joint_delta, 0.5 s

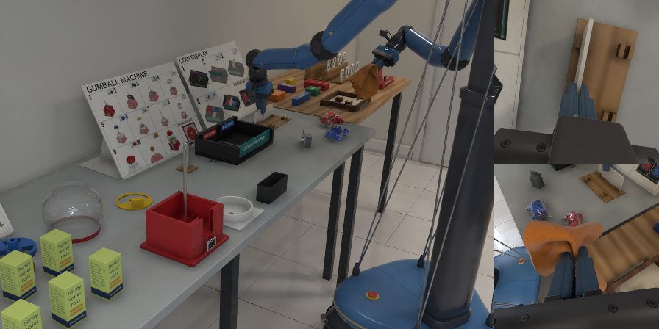R joints 10 19 82 54 -106 84, 538 -122 972, -3 79 -61, 99 12 10, 7. L joints 17 36 42 20 -73 -80, 647 308 834, 18 -28 -94, -85 -53 -1, 4. Torso joints 752. Base. Camera -1175 1434 1508, 79 -47 -39, -49 -87 4

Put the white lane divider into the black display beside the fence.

R500500499500500498497 L515453692494369581496 B500500500
